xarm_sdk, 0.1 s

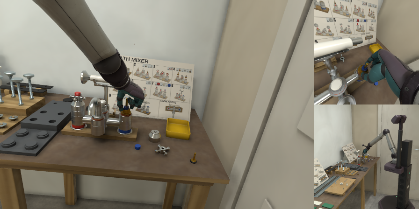R 640 -12 126, 20 24 -95, 81 -59 2, 16, tips 14 25 124, 15 69 125, 6 43 73, -10 40 66, -22 39 59. Base. Camera 35 -284 407, 90 23 -36, 29 -95 12
arm.set_servo_cartesian([640.5, -12.5, 125.7, 178.6, -18.3, 54.4])
arm.set_gripper_position(144)
arm.move_thumb(14.4, 24.9, 124.4)
arm.move_index(14.9, 68.8, 125.4)
arm.move_middle(6.4, 43.5, 73.3)
arm.move_ring(-9.8, 40.0, 66.1)
arm.move_little(-21.6, 39.1, 59.2)
base.move(0.0, 0.0, 0.0)

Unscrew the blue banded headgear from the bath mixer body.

arm.set_servo_cartesian([641.1, -11.3, 128.0, 177.6, -18.1, 30.7])
arm.set_gripper_position(134)
arm.move_thumb(15.4, 25.9, 124.4)
arm.move_index(14.7, 68.4, 125.3)
arm.move_middle(6.3, 43.7, 73.6)
arm.move_ring(-9.8, 40.0, 66.2)
arm.move_little(-21.4, 39.1, 59.3)
